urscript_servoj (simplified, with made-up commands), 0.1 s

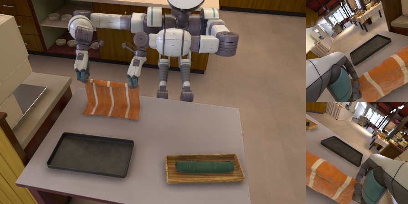R joints 112 96 -62 116 -103 66 -148, 632 -572 175, 6 -1 -100, 99 -16 6, 0, tips 24 45 134, 29 65 136, 8 56 79. L joints 140 2 -89 98 63 -87 89, 675 -295 173, 6 -1 -100, -99 16 -6, 0, tips 24 -46 133, 28 -65 135, 9 -56 79. Torso joints 267. Base. Camera 1700 -195 997, -74 0 -67, -1 100 2
right: servoj([1.9516, 1.6810, -1.0745, 2.0175, -1.7945, 1.1562, -2.5884])
right: rq_move(255)
right: set_thumb([0.024, 0.045, 0.134])
right: set_index([0.029, 0.065, 0.136])
right: set_middle([0.008, 0.056, 0.079])
left: servoj([2.4463, 0.0283, -1.5606, 1.7125, 1.1013, -1.5271, 1.5461])
left: rq_move(255)
left: set_thumb([0.024, -0.046, 0.133])
left: set_index([0.028, -0.065, 0.135])
left: set_middle([0.009, -0.056, 0.079])
set_torso([0.267])
set_base([0.000, 0.000, 0.0000])

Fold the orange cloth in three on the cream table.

right: servoj([1.9699, 1.6365, -1.1327, 1.9719, -1.8291, 1.1289, -2.5880])
right: rq_move(254)
right: set_thumb([0.025, 0.053, 0.130])
right: set_index([0.030, 0.058, 0.132])
left: servoj([2.4190, 0.0209, -1.5862, 1.6609, 1.0745, -1.4862, 1.5174])
left: set_thumb([0.025, -0.053, 0.129])
left: set_index([0.029, -0.058, 0.132])
left: set_middle([0.009, -0.055, 0.078])
set_base([0.000, 0.000, -0.0005])
